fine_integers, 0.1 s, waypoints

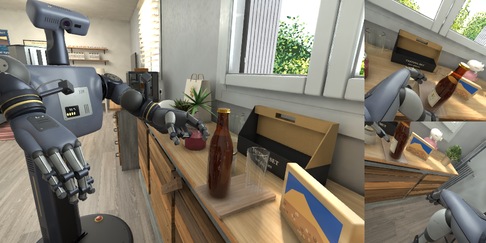R 450 -281 943, 0 0 -100, 100 0 0, 96, tips 15 -12 123, 21 106 124, 4 106 125, -13 107 122, -28 104 102. L 601 -16 973, 74 -45 -50, -52 -85 0, 82, tips 15 2 124, 24 -95 126, 6 -96 126, -10 -40 66, -21 -39 60. Camera 786 -482 1150, -40 88 -25, 91 42 1
44983,-28150,94250,-22205,-22210,-2,9600,1494,-1205,12306,2111,10566,12424,394,10633,12532,-1255,10669,12163,-2816,10436,10223,60101,-1620,97252,24135,-6811,13893,8214,1465,185,12417,2379,-9507,12564,586,-9551,12554,-983,-4030,6574,-2118,-3940,5950

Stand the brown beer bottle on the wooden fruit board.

44995,-28193,94345,-22213,-22209,-6,9600,1492,-1200,12307,2112,10562,12425,393,10631,12533,-1256,10666,12164,-2816,10434,10224,56760,-1506,97642,23942,-7123,13810,8231,1471,256,12435,2405,-9562,12560,584,-9606,12547,-994,-4148,6418,-2143,-4023,5807
